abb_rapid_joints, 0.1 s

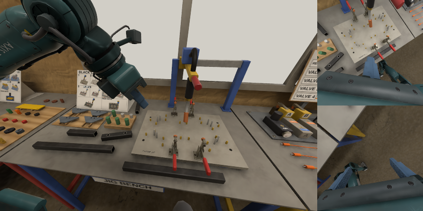R joints 103 126 -99 129 -95 95 -147, 193 -496 73, 1 0 -100, -50 -87 0, 110. L joints 116 50 -73 127 -73 86 -137, 356 107 311, 38 -32 -87, -65 -76 1, 0. Torso joints 379. Base. Camera 117 16 465, 83 16 -54, 19 -98 0
T_ROB_R: MoveAbsJ [102.7,125.5,-98.9,128.5,-94.9,95.1,-146.9], vmax, fine, tool0;
T_ROB_R: g_MoveTo 110.0;
T_ROB_L: MoveAbsJ [116.0,50.3,-72.8,127.0,-73.1,85.6,-137.2], vmax, fine, tool0;
T_ROB_L: g_MoveTo 0.0;
Set_torso [378.5];
Set_base [0.0,0.0,0.0];

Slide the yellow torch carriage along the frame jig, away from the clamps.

T_ROB_R: MoveAbsJ [102.7,125.5,-98.9,128.5,-95.0,95.1,-146.9], vmax, fine, tool0;
T_ROB_L: MoveAbsJ [116.0,50.2,-72.8,127.0,-73.2,85.6,-137.2], vmax, fine, tool0;
Set_base [36.6,-29.1,0.9];
